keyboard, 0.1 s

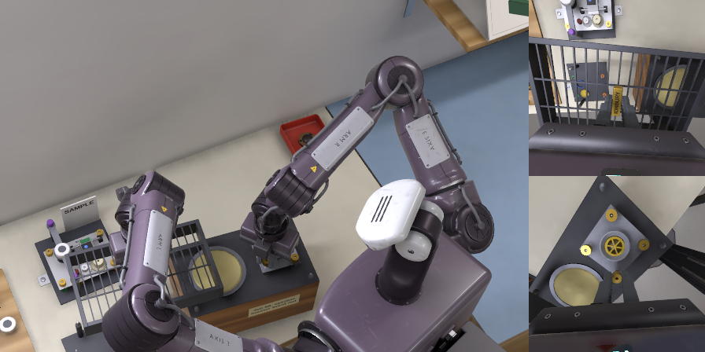R 109 1608 918, 0 100 0, 91 -1 -43, 15. L -141 1557 864, 0 100 0, 94 0 34, 14. Base. Camera 1802, 5 82 58, 100 -7 0

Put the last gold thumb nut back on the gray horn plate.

R> s1 x15 L> x14
